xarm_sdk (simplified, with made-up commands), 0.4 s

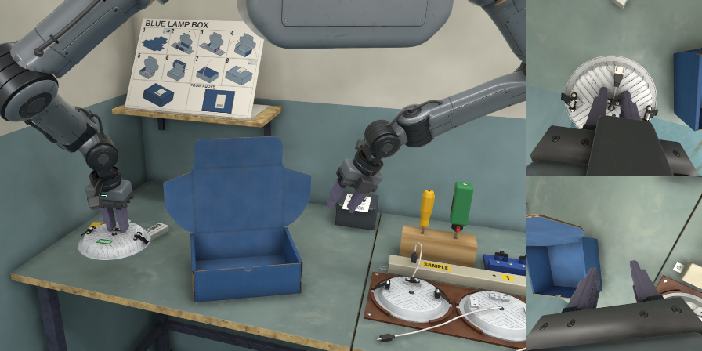R 252 -127 181, 30 30 -90, 8 -95 -29, 50. L 296 429 144, 20 -7 -98, -37 -93 0, 24. Base. Camera -809 268 687, 92 -17 -36, -17 -98 1
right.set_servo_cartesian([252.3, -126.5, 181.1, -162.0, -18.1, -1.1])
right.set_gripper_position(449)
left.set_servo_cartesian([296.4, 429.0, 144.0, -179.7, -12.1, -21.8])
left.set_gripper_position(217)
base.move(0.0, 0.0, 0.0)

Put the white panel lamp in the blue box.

right.set_servo_cartesian([252.3, -126.6, 181.1, -162.0, -18.2, -1.1])
left.set_servo_cartesian([235.2, 348.5, 152.5, -179.7, -12.2, -22.2])
left.set_gripper_position(2)
